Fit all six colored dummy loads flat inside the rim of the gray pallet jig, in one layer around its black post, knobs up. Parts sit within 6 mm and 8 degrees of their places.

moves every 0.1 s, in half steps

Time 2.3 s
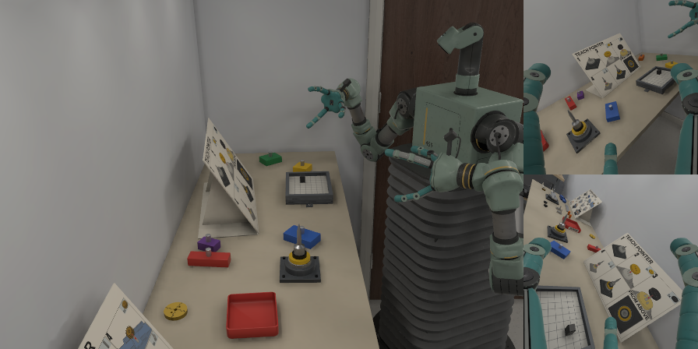C524 R548628675445507417417490555142t500418647i571541647m429541647e611687727 L586627537425510565561473574142t500582647i571459647m429459647e648688503

R502498501 L503498499
R502494501 L503494499
R502484501e500488500 L503486499e500488500
R503470499e500474500 L502472501e499474502
R503456499e501458498 L502456501e501458503
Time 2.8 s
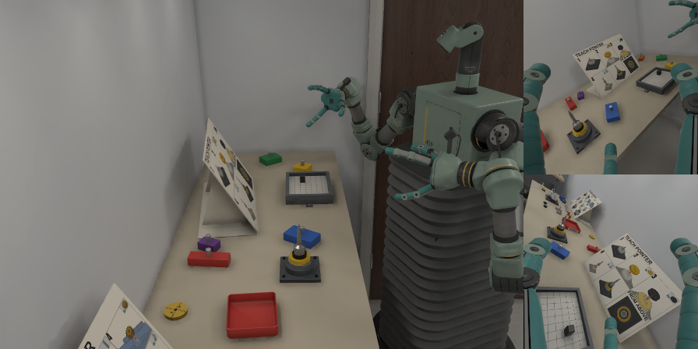C524 R548626675444507417417490555142t500418647i571541647m429541647e611685728 L586625537425510565561473574142t500582647i571459647m429459647e648686502

R504444500e497446501 L504444501e498446499
R504432500e492438505 L504432500e494436493
R502434501e494440504 L503434499e496438494
R502436501e495440502 L503436499e497440497
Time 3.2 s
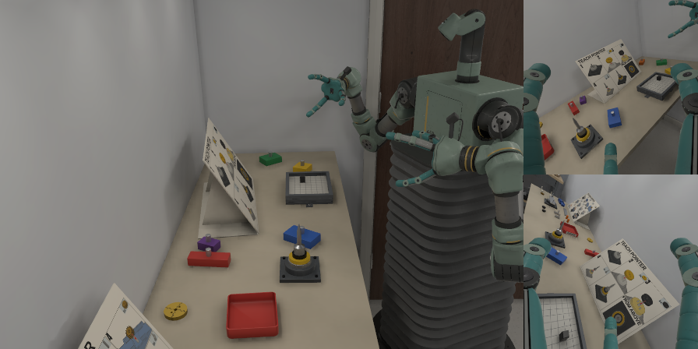C524 R549615675444507417417490555142t500418647i571541647m429541647e610675728 L586614537425511565561473574142t500582647i571459647m429459647e647676502

R502442501e500444500 L502442501e500444500
R503442499e500446500 L502444501e499446502
R503444499e500446500 L502444501e499448502
R503444499e500446500 L503444499e499448502
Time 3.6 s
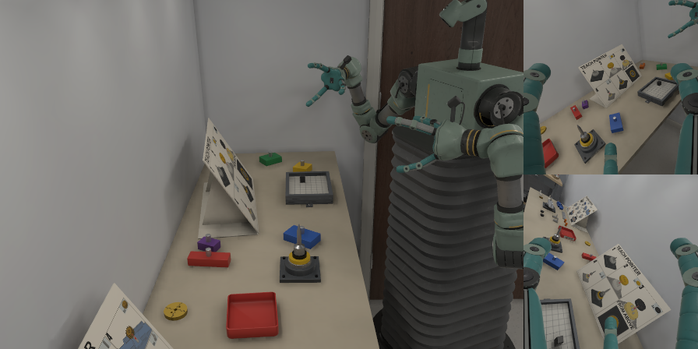C524 R548606675444507417417490555142t500418647i571541647m429541647e610665728 L586605537425511565561473574142t500582647i571459647m429459647e647666501

R502446501e501448498 L503446499e501448503
R504444501e501446498 L503444499e502446501
R504444501e501446498 L504444501e502446501
R504444500e500446500 L504444501e502446501
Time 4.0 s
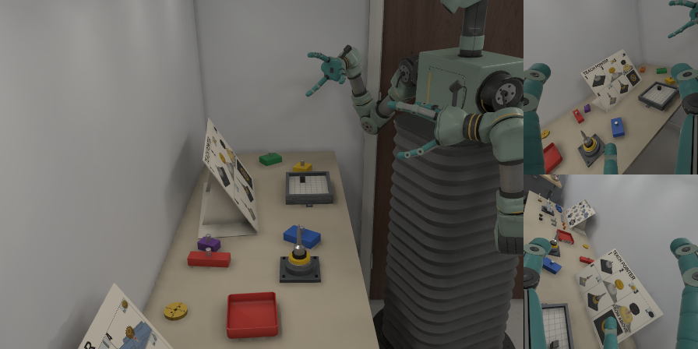C524 R548596675444507417417490555142t500418647i571541647m429541647e610656728 L586595537425510565561473574142t500582647i571459647m429459647e647657501

R503446499e500448500 L504446501e501448503
R503450499e503450497 L503450499e503452503
R503458499e507456492 L503458499e507458509
R502470501e507470492 L503472499e507472509
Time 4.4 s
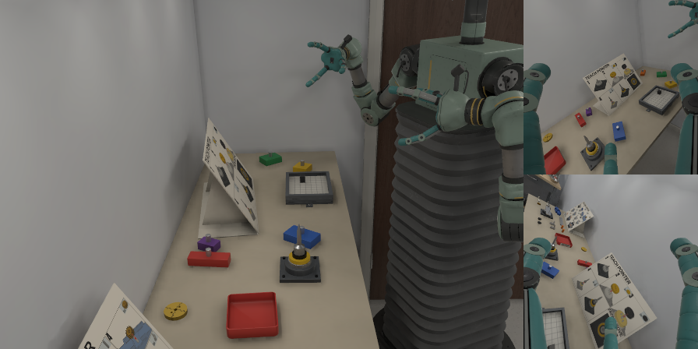C524 R548588675444507417417490555142t500418647i571541647m429541647e610647728 L586587537425510565561473574142t500582647i571459647m429459647e648648502

hold
hold
hold
R503496499
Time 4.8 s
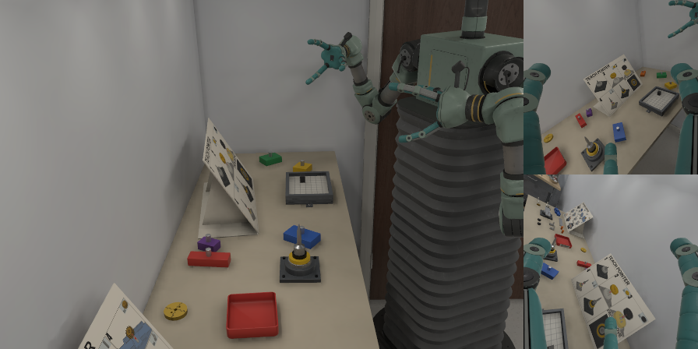C524 R548587675444507417417490555142t500418647i571541647m429541647e611646727 L586586537425510565561473574142t500582647i571459647m429459647e649647503

hold
hold
R498500506487494490500t500502500i498499500m502499500
R492506510470488478500t500511500i491495500m509495500
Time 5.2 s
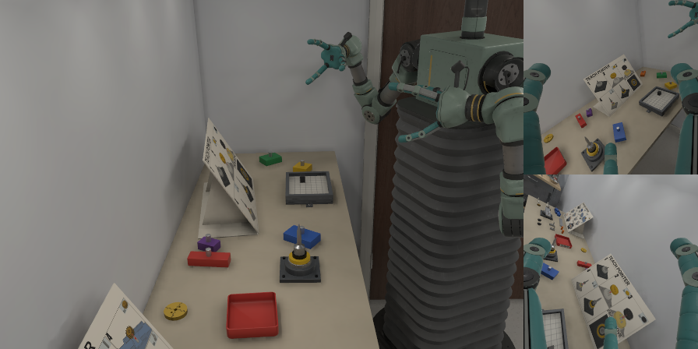C524 R548587675445507417417490555142t500418647i571541647m429541647e611646727 L586586537425510565561473574142t500582647i571459647m429459647e649647503

R483514517452482462500t500512500i490494500m510494500
R477520521441478453500t500511500i491495500m509495500 L502496501
R473524524434476449500t500507499i491495499m509495499
R472526523431474445500t500506500i491495500m509495500
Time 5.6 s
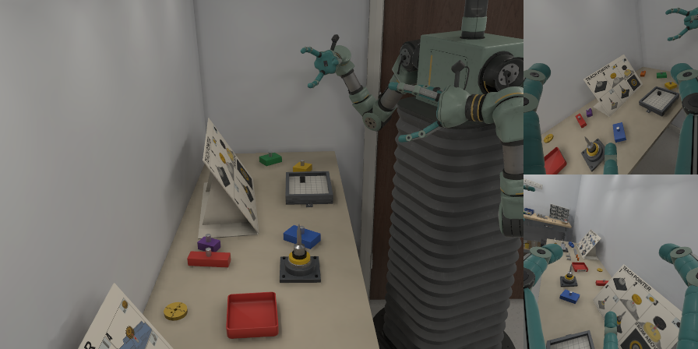C524 R545590678455491411413528541119t500432647i559534647m441534647e610652720 L586585537425510565561473574142t500582647i571459647m429459647e648647503

R472526523431472445500t500505500i491495500m509495500e487540435
R472526523429472445500t500506500i490494500m510494500
R472528523429472445500t500507500i490494500m510494500
R471530525429472446500t500508500i490494500m510494500
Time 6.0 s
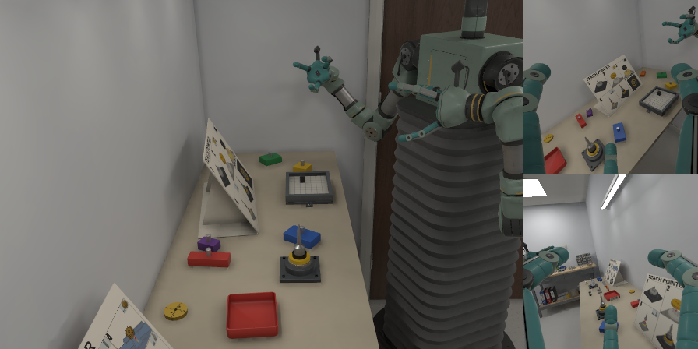C524 R539594682463467413425566507097t500440647i547527647m453527647e609659709 L586585537425511565561473574142t500582647i571459647m429459647e648647503

R470532527430472447500t500508500i490494500m510494500
R470534527430472447500t500508500i490494500m510494500
R468534526430470447500t500508500i490494500m510494500e495528429
R468536526429470446500t500508500i495497500m505497500e495526425
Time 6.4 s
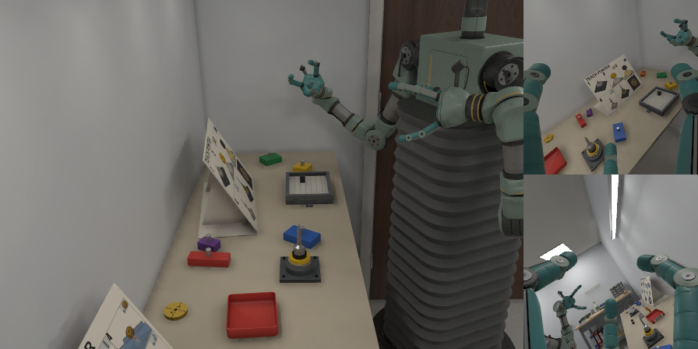C524 R534599687463444426451580465073t500449647i536521647m464521647e608664697 L586585537425510565561473574142t500582647i571459647m429459647e648647503

R466536527429470446500t500511500i496498500m504498500
R465538529429470446500t500508500i499500500m501500500
R462538530430470449500t500506499i489494497m511494497
R462542530430470449500t500503500i499499500m501499500
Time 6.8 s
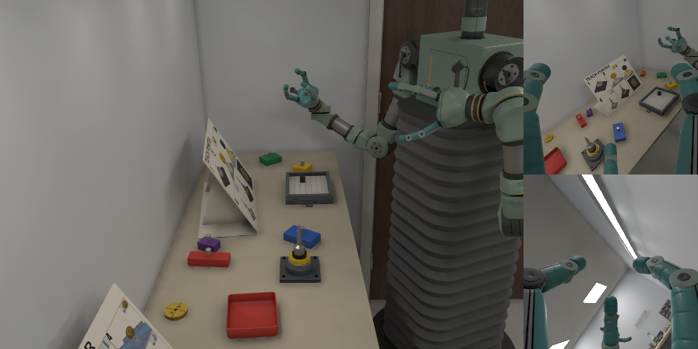C524 R527606693455430445485566427059t500459647i531518647m469518647e609667686 L586585537425510565561473574142t500582647i571459647m429459647e648647503

R462542530428470448500t500506499i494496498m506496498
R462544532428468448500t500503500i504502501m496502501e507510445
R459544533427468450500e506508451
R457546533426468452500
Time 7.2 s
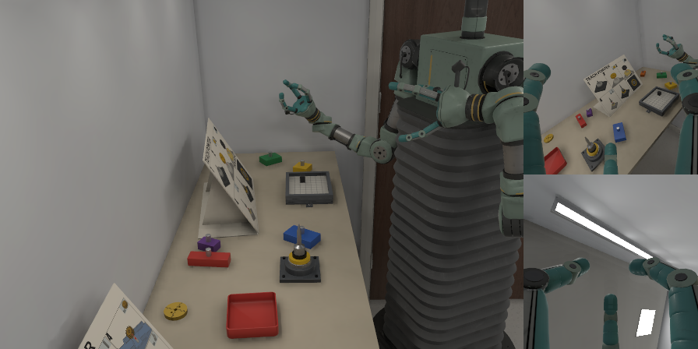C524 R520613699441427467516530406054t500464646i530517646m470517646e610669677 L586585537425510565561473574142t500582647i571459647m429459647e648647503

R457550533425470451500
R456550535425470451500m499501500
R456552536424470453500
R456554536423470455500
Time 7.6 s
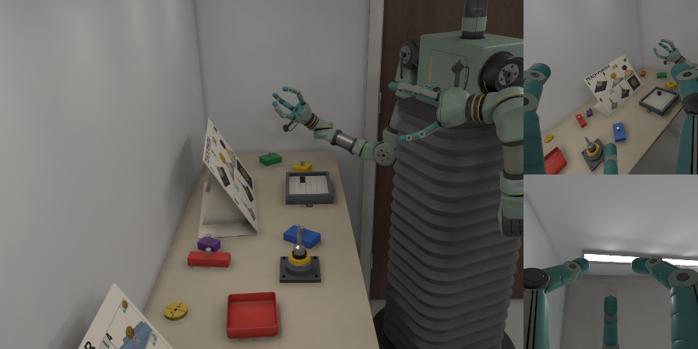C524 R511622705425435486535480408057t500463646i531518646m469518646e612670673 L586585537425510565561473574142t500582647i571459647m429459647e648647503

R454556536423470455500
R454558536422470457500e513500533
R452560535420472458500e512496546
R450562534418474457500e512492563
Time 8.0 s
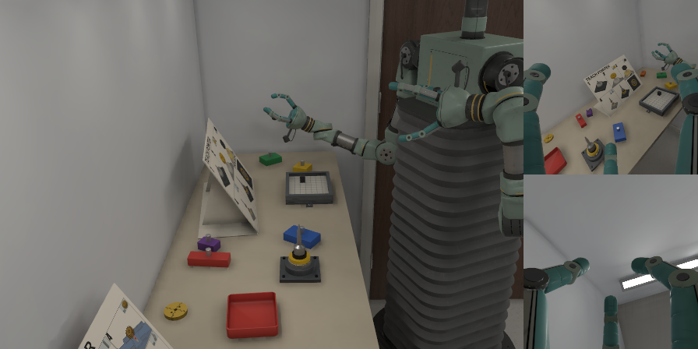C524 R503633711412452497538434435057t500463646i531518646m468519646e615670678 L586585537425510565561473574142t500582647i571459647m429459647e648647503

R450564534417476459500e513486582
R450566534416478461500
R451572532416482463500
R452572531416486463500
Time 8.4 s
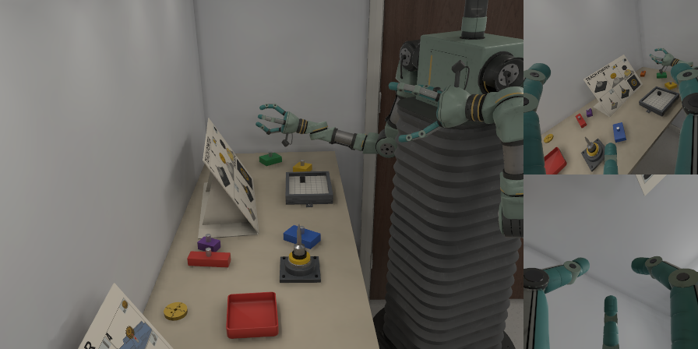C524 R493645717404474503525405480057t500463646i531518647m468519646e617667693 L586585537425510565561473574142t500582647i571459647m429459647e648647503

R454568525419492464500
R459562523426496469500
R466556517435502473500
R472548513444504474500
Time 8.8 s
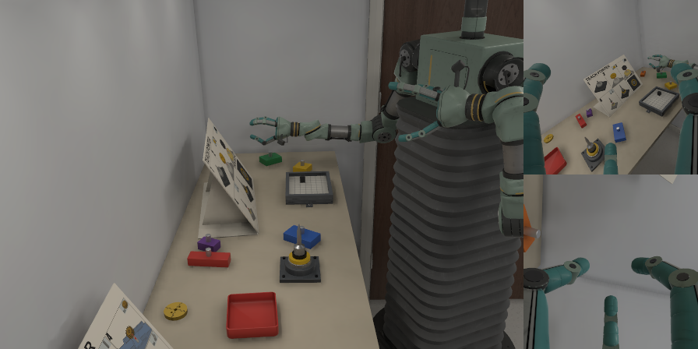C524 R485657721400494506507403525057t500463646i531518647m468519646e614659711 L586585538425510565561473574142t500582647i571459647m429459647e648647503

R474540507450506474500
R477534504456508476500
R480530503461512478500
R482526502465512480500
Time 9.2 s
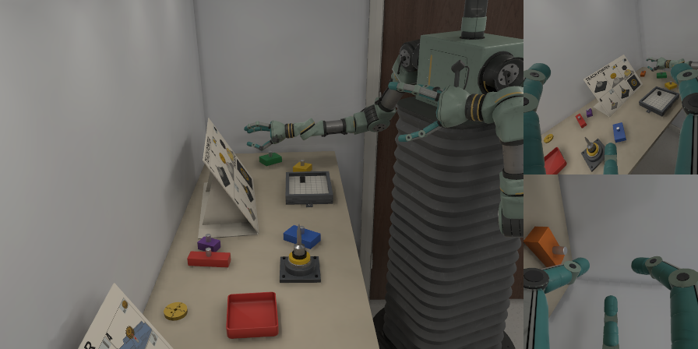C524 R481665722401510511497414550057t500463646i531518647m468519646e609651720 L586585537425510565561473574142t500582647i571459647m429459647e648647503

R485522501469512481500
R486520499470514482500
R486518497472514483500
R488518498472514483500e465480508
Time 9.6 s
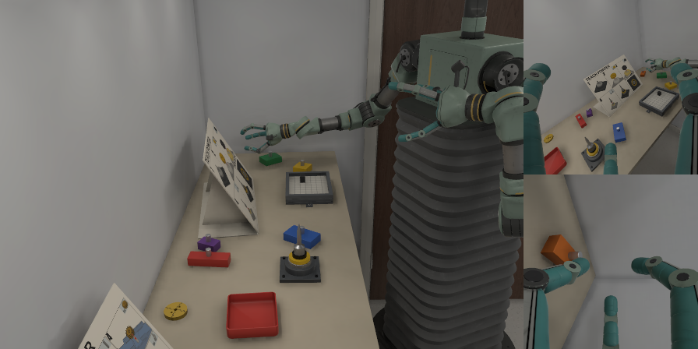C524 R478670723404523515493425566057t500463646i531518647m468519646e604648723 L586585538425510565561473574142t500582647i571459647m429459647e648647503

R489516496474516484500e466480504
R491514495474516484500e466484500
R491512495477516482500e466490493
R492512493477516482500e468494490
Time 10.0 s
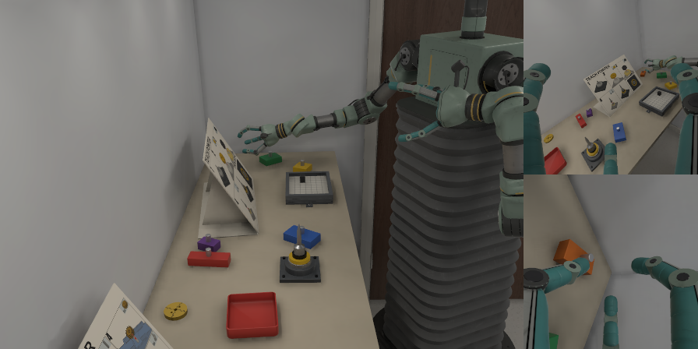C524 R476673722408535520493437577057t500463646i531518647m468519646e599645723 L586585538425511565561473574142t500582647i571459647m429459647e648647503

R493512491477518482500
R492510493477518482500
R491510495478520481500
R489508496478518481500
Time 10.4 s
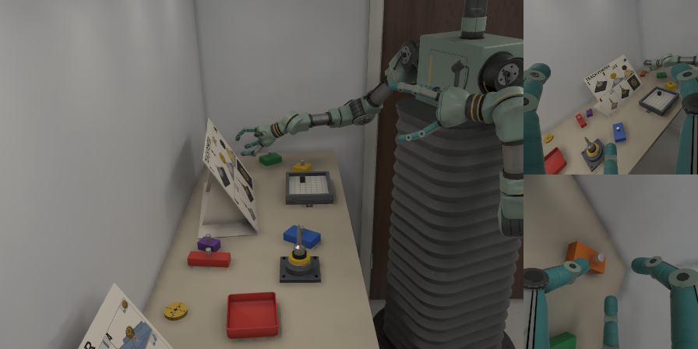C524 R474676721415547524496448586057t500463646i531518647m468519646e594645720 L586585537425510565561473574142t500582647i571459647m429459647e648647503

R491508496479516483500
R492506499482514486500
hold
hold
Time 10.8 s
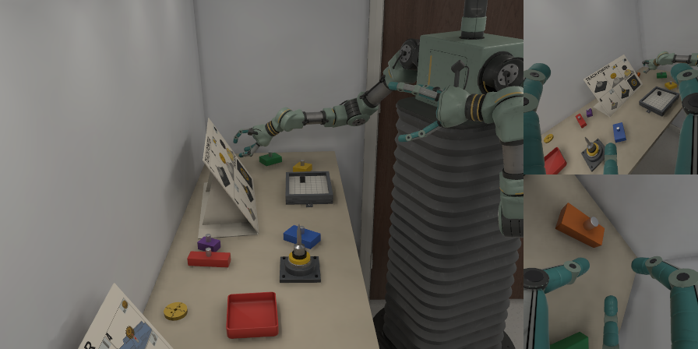C524 R473678721422557525499458591057t500463646i531518647m468519646e589644717 L586585537425510565561473574142t500582647i571459647m429459647e648647503

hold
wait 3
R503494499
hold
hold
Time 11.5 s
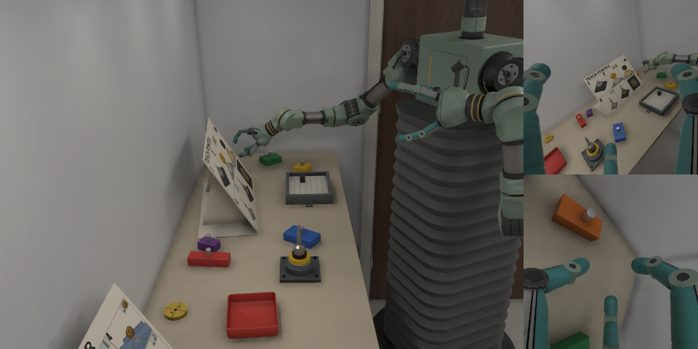C524 R473678721422557525499459591057t500463646i531518647m468519646e589644717 L586585537425511565561473574142t500582647i571459647m429459647e648647503

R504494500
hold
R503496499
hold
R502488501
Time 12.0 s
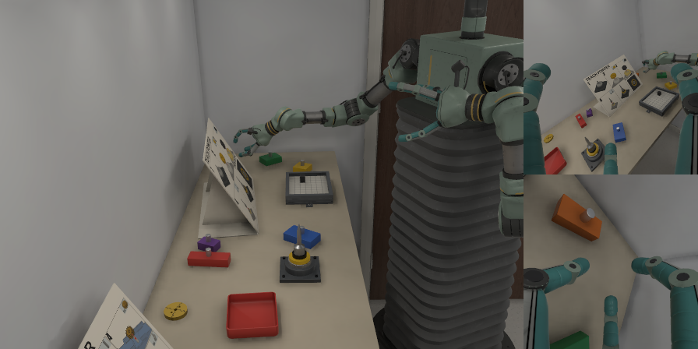C524 R473678721422557525499459591057t500463646i531518647m468519646e589644717 L586585537425510565561473574142t500582647i571459647m429459647e648647503

R504466501
R505436504e494476521
R506408507500498500500
R507388509
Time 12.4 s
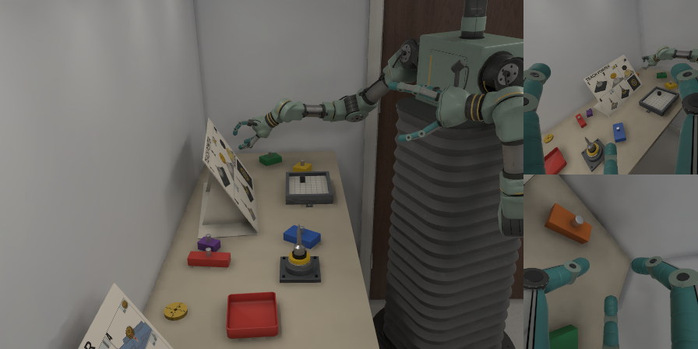C524 R473667722422557525499459591057t500463646i531518647m468519646e589641720 L586585537425510565561473574142t500582647i571459647m429459647e648647503

R508376507500496500500
R508370507
R508368507500496500500e478444534
R508370507500496500500e474440533
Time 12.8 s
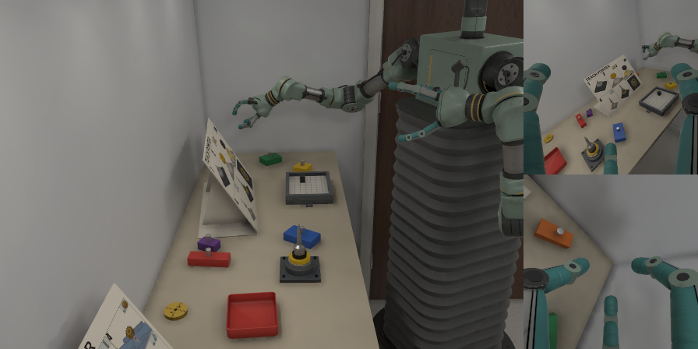C524 R474646723421557523497459591057t500463646i531518647m468519646e586633726 L586585538425510565561473574142t500582647i571459647m429459647e648647503

R507370509500496500500e473436530
R507372509500496500500
R508374507
R508386507500498500500
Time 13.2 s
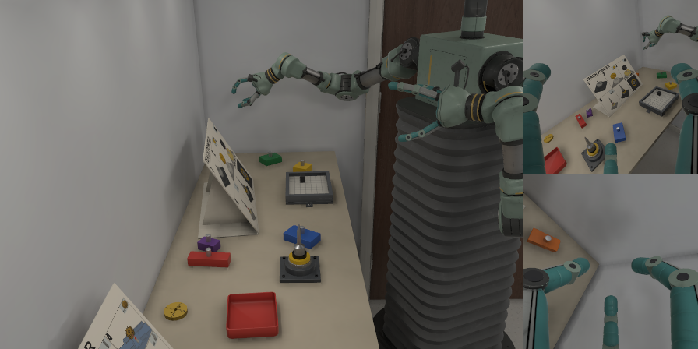C524 R475625724421557522495459591057t500463646i531518647m468519646e583622732 L586585538425511565561473574142t500582647i571459647m429459647e648647503

R507408505
R505434504500498500500
hold
hold
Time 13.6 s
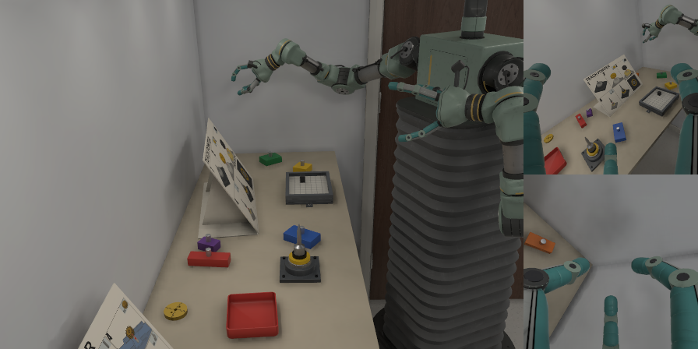C524 R475615725421557521494459591057t500463646i531518647m468519646e580616733 L586585538425510565561473574142t500582647i571459647m429459647e648647503

R504494500
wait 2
B500500501
B502499510
B504497526
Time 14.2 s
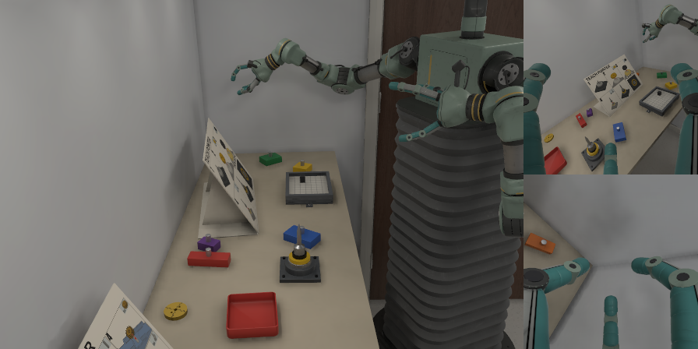C524 R474614723420557520493459591057t500463646i531518647m468519646e578616733 L587585537424510565560473575142t500582647i571459647m429459647e649647503

B507496543
R499498497 B509495553
B509495554
B508496546
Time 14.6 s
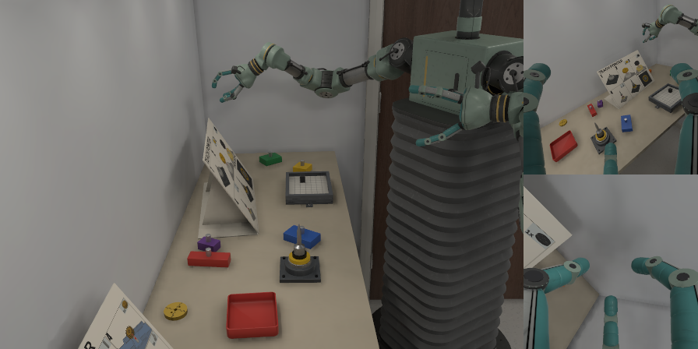C524 R456615696418557509480459589057t500463646i531518647m468519646e558616720 L594585528416511553549473583142t500582647i571459647m429459647e662647503

B505497531
hold
hold
hold
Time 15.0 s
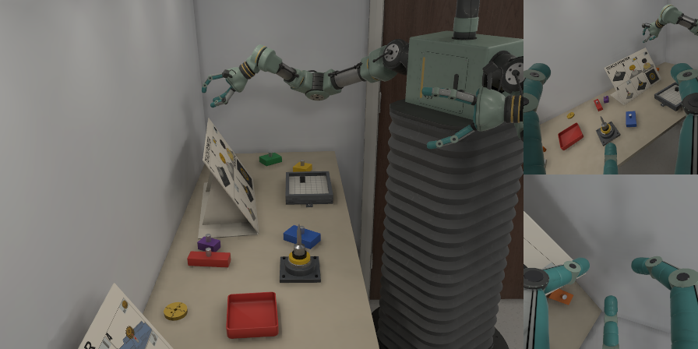C524 R451614686418557504476459588057t500463646i531518647m468519646e552616715 L599585525413510548544473585142t500582647i571459647m429459647e667647504

hold
hold
hold
hold
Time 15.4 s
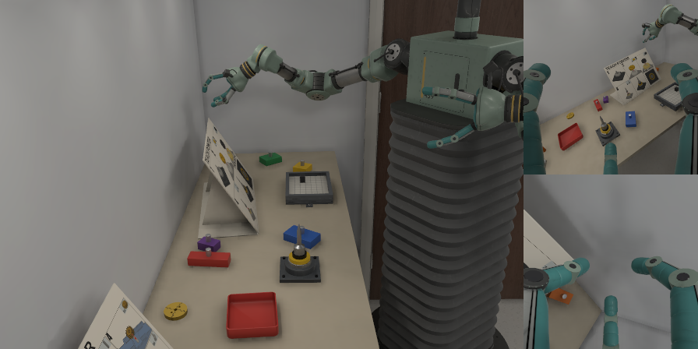C524 R451614686418557504476459588057t500463646i531518647m468519646e552616715 L598585525413511548544473585142t500582647i571459647m429459647e667647504

hold
hold
R501504526
R495514552501500503500
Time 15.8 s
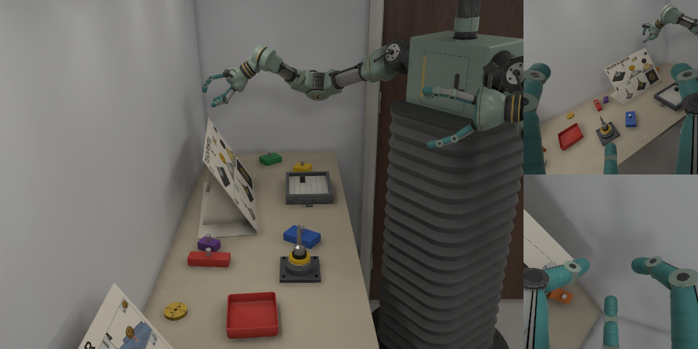C524 R451615686418557504476459588057t500463646i531518647m468519646e552616716 L599585525413510548544473585142t500582647i571459647m429459647e667647504

R490528586
R490540608501500503500
R494556616501500503500
R498574609501496503500
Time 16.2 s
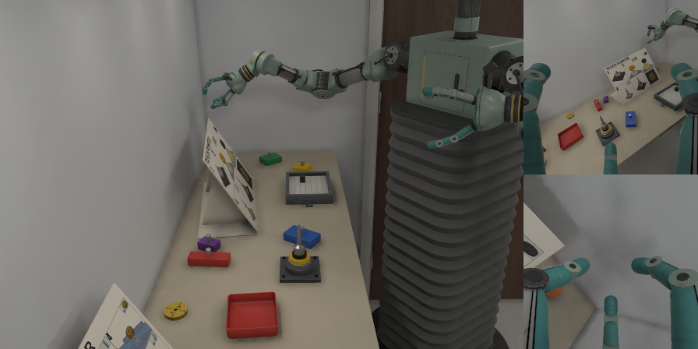C524 R449621703417556504476458588057t500463646i531518647m468519646e559617722 L598585525413510548544473585142t500582647i571459647m429459647e667647504

R505598586501492503500
R512616558501486503500
R519630533501482503500
R526632516501476503500
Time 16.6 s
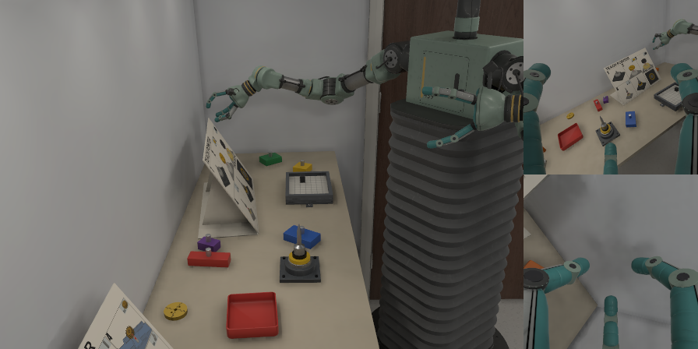C524 R450640714417555498470458585057t500463646i531518647m468519646e567625724 L598585525413510548544473585142t500582647i571459647m429459647e667647504

R533634504500472500500
R536632497500468500500
R540630490501466498500
R542620491501466496500
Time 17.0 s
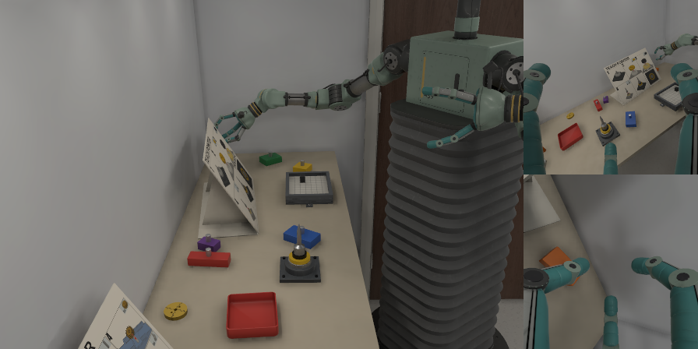C524 R455664714419556483455458579057t500463646i531518647m468519646e574631724 L598585525413510548544473585142t500582647i571459647m429459647e667647504

R537598493501470496500 L503498499
R527568496499474497500
R517538496
R510514497500490500500
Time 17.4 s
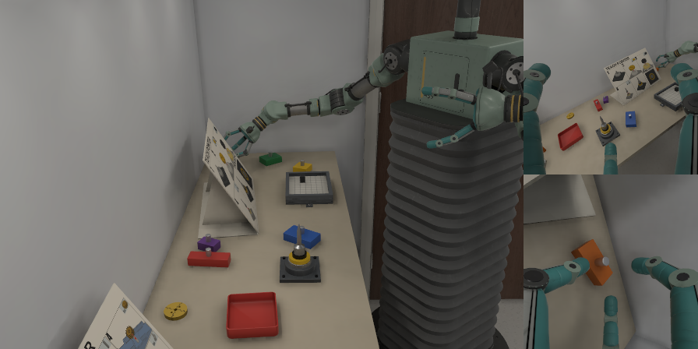C524 R460678712423557471442459571057t500463646i531518647m468519646e575634722 L598585525413511548544473585142t500582647i571459647m429459647e667647504

hold
hold
hold
hold
